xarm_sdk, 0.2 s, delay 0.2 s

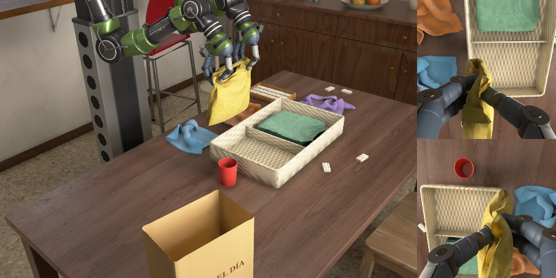R 552 -69 311, 5 -1 -100, -99 -16 -5, 2, tips 0 5 140, 12 23 145, -12 26 145. L 552 74 312, 5 1 -100, 99 -9 5, 0, tips 0 0 142, 12 -14 147, -12 -20 144. Base. Camera 1401 -1050 864, -59 63 -51, 75 66 -4
right.set_servo_cartesian([552.2, -69.3, 311.1, -177.0, -1.0, -81.1])
right.set_gripper_position(12)
right.move_thumb(0.0, 5.3, 140.5)
right.move_index(11.5, 22.8, 145.3)
right.move_middle(-11.5, 25.5, 144.8)
left.set_servo_cartesian([552.1, 74.2, 312.0, 177.1, -0.8, 84.9])
left.set_gripper_position(0)
left.move_thumb(0.0, -0.4, 142.2)
left.move_index(11.5, -13.8, 147.1)
left.move_middle(-11.5, -19.8, 143.9)
base.move(0.0, 0.0, 0.0)

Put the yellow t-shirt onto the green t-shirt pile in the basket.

right.set_servo_cartesian([552.2, -69.4, 311.4, -177.0, -1.0, -81.0])
right.set_gripper_position(0)
right.move_thumb(0.0, 24.4, 126.5)
right.move_index(11.5, 1.9, 138.1)
right.move_middle(-11.5, 6.3, 139.0)
left.set_servo_cartesian([552.1, 74.5, 312.3, 177.1, -0.8, 84.9])
left.move_thumb(0.0, -23.2, 126.3)
left.move_index(11.5, 14.4, 133.6)
left.move_middle(-11.5, -7.1, 139.5)
base.move(0.4, 109.8, 0.2)
